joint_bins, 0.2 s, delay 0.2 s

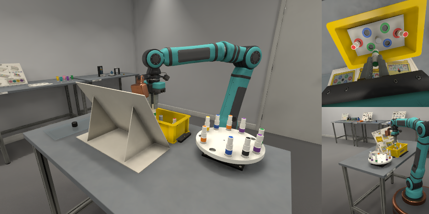R joints 41 -18 113 1 85 -33, 372 -268 141, 0 1 -100, 14 99 1, 15. Camera 1023 133 386, -83 -46 -31, -49 87 0

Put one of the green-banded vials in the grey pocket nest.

128 128 128 128 127 128 0
